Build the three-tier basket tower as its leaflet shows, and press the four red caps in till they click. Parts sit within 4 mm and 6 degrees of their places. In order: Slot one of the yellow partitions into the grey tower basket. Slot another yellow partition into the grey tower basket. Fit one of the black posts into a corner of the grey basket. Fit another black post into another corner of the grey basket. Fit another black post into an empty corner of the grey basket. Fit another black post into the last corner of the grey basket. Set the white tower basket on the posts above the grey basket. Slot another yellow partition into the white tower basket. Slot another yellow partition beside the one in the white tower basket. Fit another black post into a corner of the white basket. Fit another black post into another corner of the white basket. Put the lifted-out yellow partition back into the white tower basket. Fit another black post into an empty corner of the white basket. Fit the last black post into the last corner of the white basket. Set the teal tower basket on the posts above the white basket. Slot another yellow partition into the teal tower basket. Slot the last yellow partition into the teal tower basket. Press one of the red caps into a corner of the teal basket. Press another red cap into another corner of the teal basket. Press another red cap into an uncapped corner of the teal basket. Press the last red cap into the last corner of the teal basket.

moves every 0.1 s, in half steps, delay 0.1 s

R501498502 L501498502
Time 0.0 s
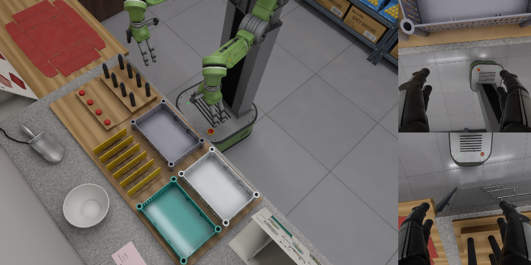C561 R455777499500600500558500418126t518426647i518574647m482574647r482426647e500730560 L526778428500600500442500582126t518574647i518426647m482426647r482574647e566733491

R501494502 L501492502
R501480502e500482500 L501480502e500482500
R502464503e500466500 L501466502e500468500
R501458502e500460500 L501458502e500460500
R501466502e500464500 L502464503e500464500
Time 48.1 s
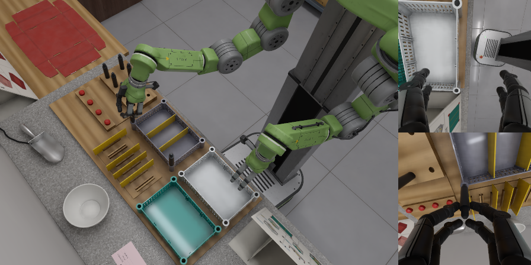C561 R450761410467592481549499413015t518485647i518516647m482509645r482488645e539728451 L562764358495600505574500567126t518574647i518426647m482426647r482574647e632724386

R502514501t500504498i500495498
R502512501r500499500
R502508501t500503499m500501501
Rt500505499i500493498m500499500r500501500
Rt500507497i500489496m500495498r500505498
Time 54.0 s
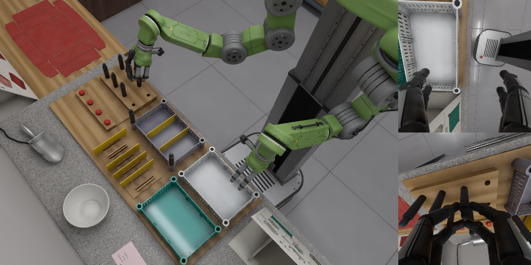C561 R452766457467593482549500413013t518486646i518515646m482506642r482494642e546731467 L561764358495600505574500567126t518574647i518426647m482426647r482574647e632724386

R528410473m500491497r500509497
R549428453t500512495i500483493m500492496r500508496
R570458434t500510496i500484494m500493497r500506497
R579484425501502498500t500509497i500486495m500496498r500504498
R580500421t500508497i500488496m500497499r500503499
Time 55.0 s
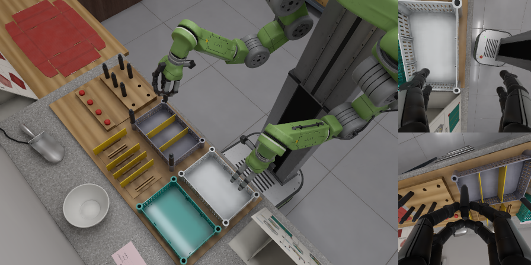C561 R487751422466592482547500412014t518485647i518516646m482507644r482493644e568732463 L562764358496600505574500567126t518574647i518426647m482426647r482574647e631724386

R582508421
R582508423t500505498i500493498m500500499r500499500
R582510423i500494498m500501500
R579510425498502499500m500502500r500498500
R573510431m500501501r500499500
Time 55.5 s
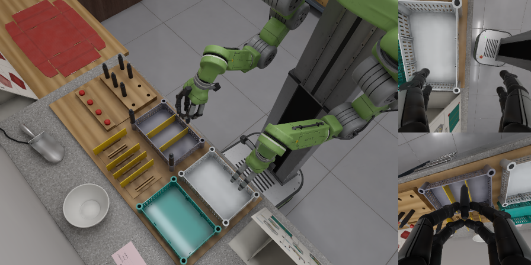C561 R507753402466593482547500412015t518485646i518516646m482508644r482492644e572734463 L562764358495600505574500567126t518574647i518426647m482426647r482574647e631724386

R555516448t500506498i500492497m500499500r500501500
R533522469t500507497i500490496m500497499r500503499
R515516486
Ri500491497
Rt500506498
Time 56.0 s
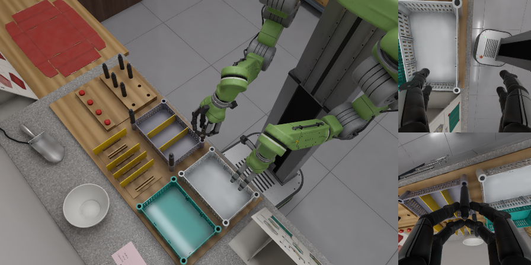C561 R517757392466593482546500411014t518486646i518516646m482507644r482493644e572736462 L562764358495600505574500567126t518574647i518426647m482426647r482574647e631724386

hold
hold
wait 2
R501500503m500499500r500501500
hold
hold
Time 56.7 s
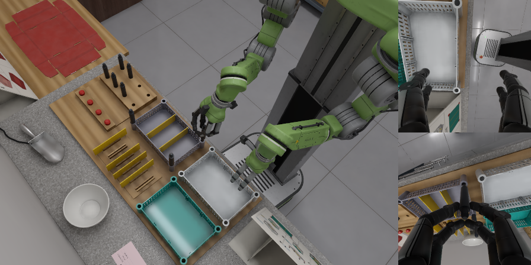C561 R517757392467593482546499411014t518485646i518516646m482507644r482493644e572736462 L562764358495600505574500567126t518574647i518426647m482426647r482574647e631724386

Ri500492498e504478506
Rt500505498i500493498m500501500r500499500e504478506
hold
hold
R501502503
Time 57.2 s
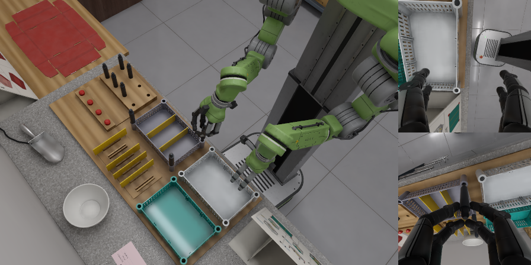C561 R517757393467593482546499411015t518486646i518516647m482508644r482492644e572734463 L562764358495600505574500567126t518574647i518426647m482426647r482574647e631724386

R501506503i500492497m500499500r500501500
R501510503t500506498i500491497
R502512501498500499500
R502514501
R501514503t500505498i500492497
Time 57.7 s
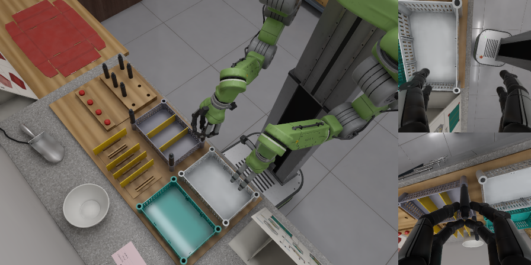C561 R517761393467593481546499411014t518486646i518516646m482507644r482492644e573736464 L562764358495600505574500567126t518574647i518426647m482426647r482574647e631724386

R501514503i500493498m500501500r500499500
R502514501t500504498i500494498
R502512501m500502500
R501508503m500501500
R501504503t500507498i500490497m500497499r500503499
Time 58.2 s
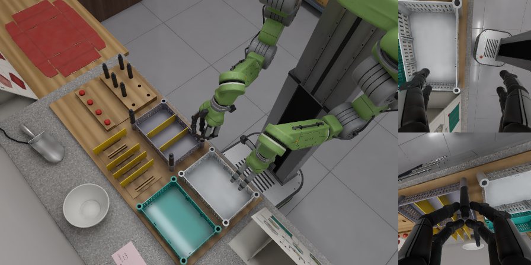C561 R517764393467592481546499411015t518485646i518516646m482509644r482491644e573737465 L562764358495600505574500567126t518574647i518426647m482426647r482574647e631724386

R502502501t500509497i500487495m500493497r500506497
Rt500510496i500485494m500492497r500507497
Rt500509497i500487495m500495498r500505498
Rt500506498i500491497m500497499r500503499
Rt500502499i500497499m500499499r500501499
R501498503t500499500i500501500m500501500r500499500
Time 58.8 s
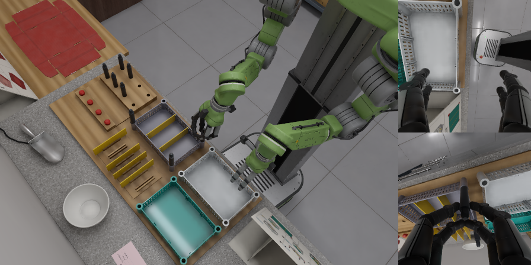C561 R517764393467593481546499411015t518485646i518516646m482507643r482493643e573737465 L562764358495600505574500567126t518574647i518426647m482426647r482574647e631724386

Rt500499500i500501500m500502500r500499500
Rt500498500i500502500m500502500r500498500
Rt500498500i500502500m500503500r500497500
Rt500494500i500505500m500508501r500492501
Rt500495500i500504500m500510502r500490502
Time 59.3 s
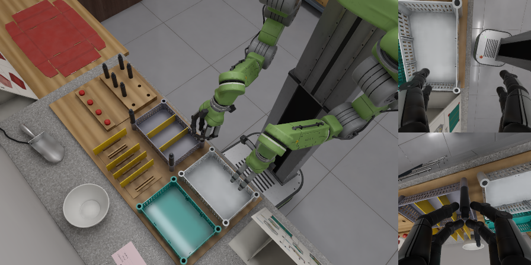C561 R517764393467593481546499411024t518480646i518520646m482513644r482487644e573737465 L562764358495600505574500567126t518574647i518426647m482426647r482574647e631724386

Rm500510502r500491502
Rm500507502r500493502
R502498501
R502492501
R502470501
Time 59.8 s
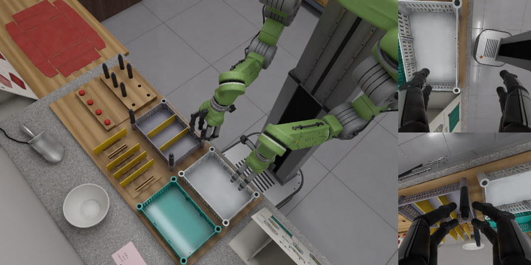C561 R517763393467593481546499411028t518478646i518522646m482521646r482479646e573737465 L562764358495600505574500567126t518574647i518426647m482426647r482574647e631724386

R499444502m500501500
R496422505r500499500
R486418512
R457448530e490468491 Le500502500
R428484548502500501500
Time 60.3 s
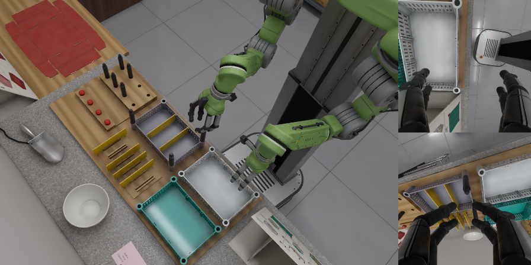C561 R510746397467593481546498411028t518478646i518522646m482522646r482478646e570729461 L562764358495600505574500567126t518574647i518426647m482426647r482574647e631724386

R416504559
R413510560
R414512558499498502500
R414512558
R416510557
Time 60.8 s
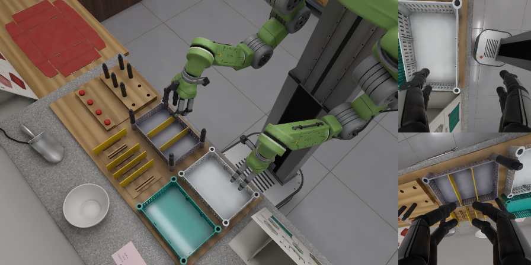C561 R486749413467593481547498412028t518478646i518522646m482522646r482478646e564730460 L562764358495600505574500567126t518574647i518426647m482426647r482574647e631724386

R416510557502500501500
R416510559
R416512559
R416512557501500503500
R416510557
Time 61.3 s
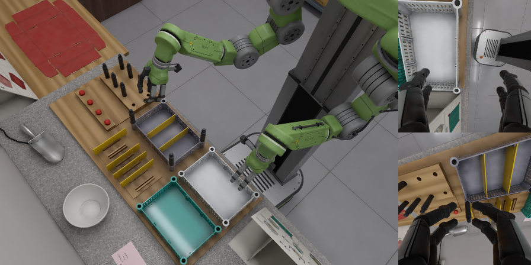C561 R465753427468593481548499412028t518478646i518522646m482522646r482478646e551729459 L561764358495600505574500567126t518574647i518426647m482426647r482574647e631724386

R416510557
R416510557
R420510554
R428512548501498503500
R449518534
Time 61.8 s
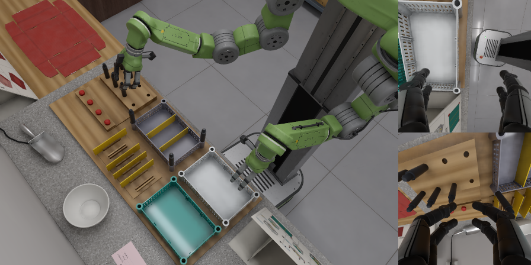C561 R442756442468593481549499413028t518478646i518522646m482522646r482478646e534725462 L561764358495600505574500567126t518574647i518426647m482426647r482574647e632724386

R473520519
R492514506
R502502501
hold
hold
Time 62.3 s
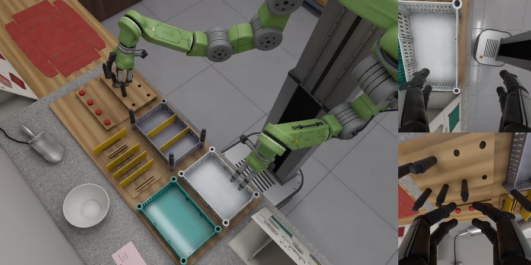C561 R438759445467593482549500413028t518478646i518522646m482522646r482478646e532725463 L562764358495600505574500567126t518574647i518426647m482426647r482574647e632724386

hold
hold
R501498498
hold
hold
R504500499
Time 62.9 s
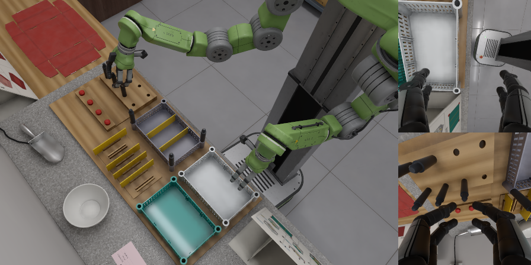C561 R438759444467593482549500413028t518478646i518522646m482522646r482478646e532725462 L561764358495600505574500567126t518574647i518426647m482426647r482574647e632724386

R504512499
R502526501
R500532500
R502532501
R503530499
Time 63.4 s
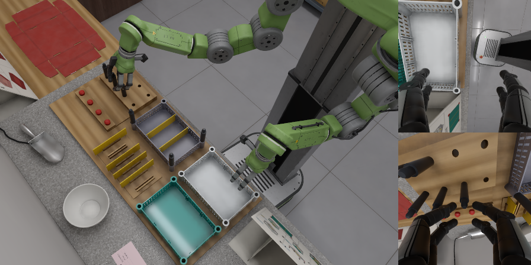C561 R438766444467593482549500413028t518478646i518522646m482522646r482478646e533728463 L561764358495600505574500567126t518574647i518426647m482426647r482574647e632724386

R504526501
R504512499
hold
R502498501
R502498501
Rt500502500i500497500m500498500r500502500
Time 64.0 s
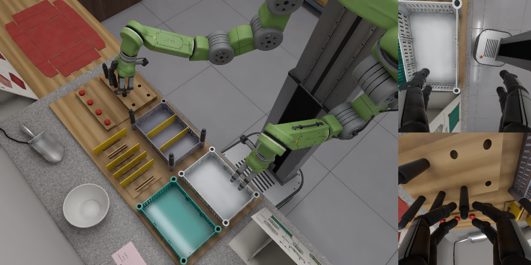C561 R438770444467593482549500413028t518478646i518522646m482522646r482478646e534729463 L561764358495600505574500567126t518574647i518426647m482426647r482574647e632724386

Rt500505500i500495500m500496500r500504500
hold
Rt500505500i500495500m500496500r500504500
Rt500504500i500496500m500496500r500504500
Rm500496500r500504500
Rt500509496i500486494m500488495r500512495
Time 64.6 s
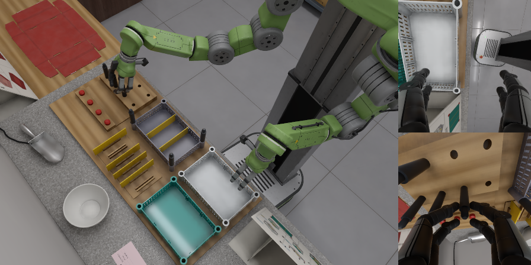C561 R438770444467593482549500413016t518484647i518517647m482516646r482484646e534729463 L561764358495600505574500567126t518574647i518426647m482426647r482574647e632724386

Rt500517491i500474486m500477488r500523488
R502494501t500519490i500472485m500477487r500523487
R502470501t500516492i500476488m500487493r500513493
R504442499t501517492i500475488m500487494r500513494
R518420495500496500500t501518492m500486494r500514494
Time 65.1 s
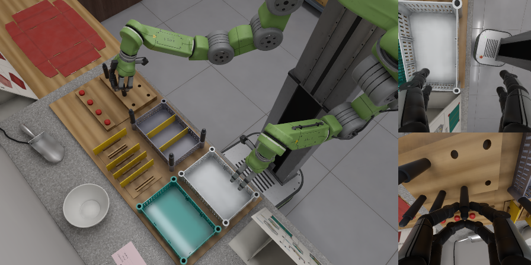C561 R438764444467593482549500413013t518486645i518515645m482505641r482494641e533727463 L561764358495600505574500567126t518574647i518426647m482426647r482574647e632724386

R539412491500490500500i500474488
R568434484500488500500
R593468478501488498500t499516493i500476489m500488494r500512494
R607496474501490498500t499515494i500478490m500489495r500511495
R609510474499490497500t500514494i500479491m500491495r500509495
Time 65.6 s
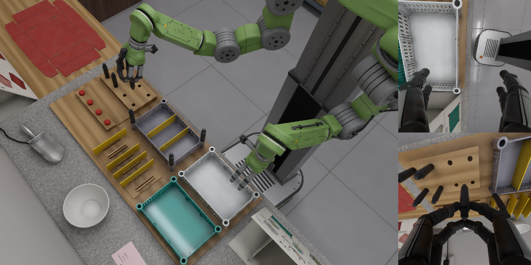C561 R457750440468592479556501417013t518486646i518515646m482505642r482494642e545727462 L562764358496600505574500567126t518574647i518426647m482426647r482574647e632724386

R607518476499492497500t500513495i500480492m500492496r500508496
R598522477501492498500i500482493m500493497r500507497
R571526483501492498500t500512495m500494497r500506497
R544528489499494497500i500484494m500495498r500505498
R521518494t500510496i500485494m500496498r500504498
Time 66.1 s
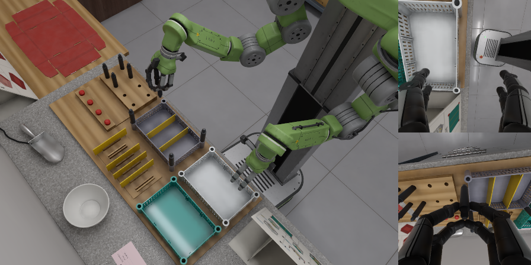C561 R478756435470592477562500421013t518486646i518515646m482506643r482494643e564733464 L562764358495600505574500567126t518574647i518426647m482426647r482574647e631724386

hold
R502500501i500486495m500497499r500503499
Rt500509497
hold
Ri501487495m500497499r500503499
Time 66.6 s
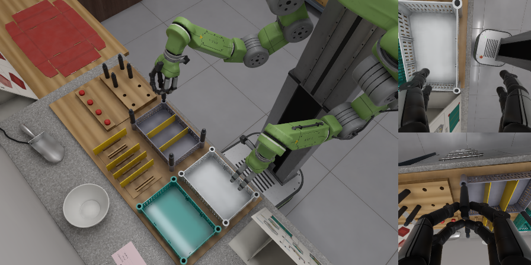C561 R479757434471593476562500421014t518485646i518515646m482506643r482493643e565733464 L561764358495600505574500567126t518574647i518426647m482426647r482574647e631724386

Rt500509496i501488495m500498499r500502499
R503498503t500508497i501489496m500499500r500501500
Rt500507497i501490496m500501500r500499500
hold
Ri501491497
